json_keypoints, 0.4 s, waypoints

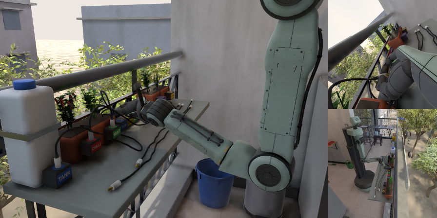R 652 57 82, 87 39 -30, 41 -91 0, 0, tips 22 42 129, 25 69 131, 8 54 75, -13 52 67. Base. Camera -155 613 371, 68 -68 -28, -70 -71 0
{"arm": {"points": [547.5, 10.8, 117.3, 648.0, 66.5, 81.5, 656.4, 47.8, 81.6], "thumb": [21.7, 42.0, 128.7], "index": [25.0, 69.1, 131.3], "middle": [8.1, 54.1, 75.5], "ring": [-13.4, 52.2, 66.8]}, "base": [0.0, 0.0, 0.000]}

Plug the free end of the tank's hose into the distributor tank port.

{"arm": {"points": [567.5, -30.4, 163.5, 653.7, 35.1, 110.7, 664.4, 17.9, 110.7], "thumb": [23.5, 51.0, 124.7], "index": [26.0, 60.1, 126.3], "middle": [8.1, 53.7, 75.1], "ring": [-13.4, 52.3, 66.8]}}
